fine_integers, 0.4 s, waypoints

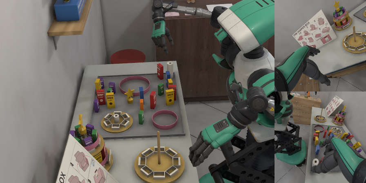R 298 -452 184, -37 21 -90, 50 86 -1, 52, tips 15 1 124, 16 93 125, 6 43 75, -10 40 66, -21 39 60. L 351 382 260, 0 0 -100, -100 0 0, 96, tips 15 12 123, 21 -106 124, 4 -106 125, -13 -107 122, -28 -104 102. Base. Camera 632 1090 1009, -8 -82 -57, -99 14 -6
29803,-45184,18366,-7077,-26162,-1491,5223,1533,79,12438,1556,9258,12517,583,4345,7472,-991,3988,6620,-2106,3891,5987,35130,38237,25996,22207,-22214,-89,9600,1512,1201,12308,2106,-10568,12423,401,-10621,12529,-1250,-10689,12155,-2810,-10440,10220,0,0,0

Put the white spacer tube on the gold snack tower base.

29605,-45156,11366,-7091,-26183,-1492,2966,1526,1438,12432,1557,7961,12516,581,4344,7462,-995,4018,6614,-2106,3891,5887,35083,38211,26015,22212,-22213,-2,9600,1512,1201,12308,2106,-10568,12423,401,-10621,12529,-1250,-10689,12155,-2810,-10440,10220,-11,-18,0
